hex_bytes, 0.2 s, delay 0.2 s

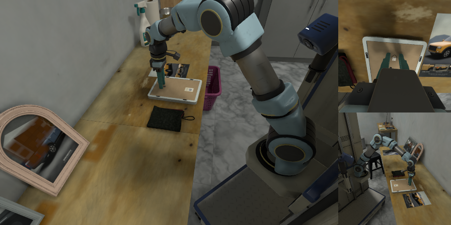R -71 527 736, 0 100 1, 28 -1 96, 24. Camera 1205, -5 70 71, 100 7 0

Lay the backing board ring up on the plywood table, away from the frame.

7FD7FC8028058087FEFEE
